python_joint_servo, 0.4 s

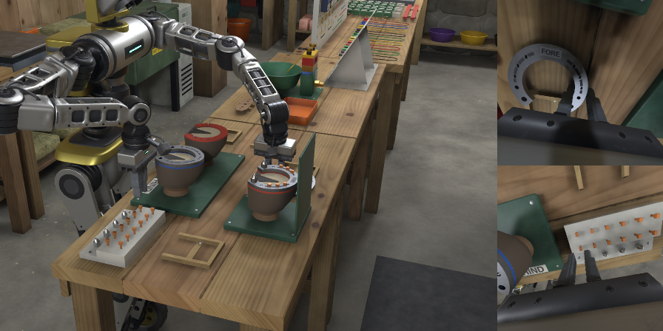R joints 62 91 -77 141 -101 80 53, 258 -314 957, 0 0 -100, -5 -100 0, 17. L joints 85 -7 -113 45 -82 76 -43, 530 1 883, 0 13 -99, -100 9 2, 24. Torso joints 467. Base. Camera 840 -1457 1653, -23 87 -44, 96 27 2
right.servo_j([1.082, 1.596, -1.341, 2.461, -1.766, 1.400, 0.933])
right.gripper.move(0.017)
left.servo_j([1.475, -0.114, -1.981, 0.784, -1.433, 1.330, -0.758])
left.gripper.move(0.024)
torso.move(0.467)
base.move(0.000, 0.000, 0.000)

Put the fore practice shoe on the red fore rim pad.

right.servo_j([1.086, 1.598, -1.345, 2.462, -1.767, 1.399, 0.933])
left.servo_j([1.624, -0.033, -1.967, 1.004, -1.371, 1.372, -0.554])
left.gripper.move(0.000)
